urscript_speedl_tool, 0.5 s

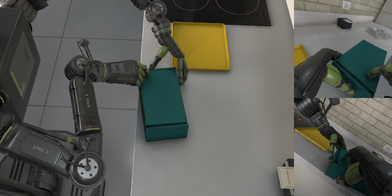R -32 944 760, 36 90 23, 91 -40 12, 35, tips 15 14 125, 15 85 125, 7 43 74, -10 40 66, -22 39 60. L 66 967 791, -30 67 -68, -91 0 42, 96, tips 15 12 123, 21 -105 125, 4 -106 125, -13 -107 122, -28 -104 102. Base. Camera 1023, 0 81 59, 100 0 0

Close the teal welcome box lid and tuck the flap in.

speedl(in_tool([0.003, 0.013, -0.018, 0.00, 0.00, 0.00]), a=5) # right
rq_move(210) # right
set_thumb([0.000, 0.000, 0.000]) # right
set_index([-0.001, -0.013, 0.000]) # right
set_middle([0.000, 0.000, 0.000]) # right
set_ring([0.000, 0.000, 0.000]) # right
set_little([0.000, 0.000, 0.000]) # right
speedl(in_tool([-0.002, -0.001, 0.000, 0.00, 0.00, 0.00]), a=5) # left
rq_move(0) # left
set_thumb([0.000, 0.000, 0.000]) # left
set_index([0.000, 0.000, 0.000]) # left
set_middle([0.000, 0.000, 0.000]) # left
set_ring([0.000, 0.000, 0.000]) # left
set_little([0.000, 0.000, 0.000]) # left
set_base([0.000, 0.000, 0.000])
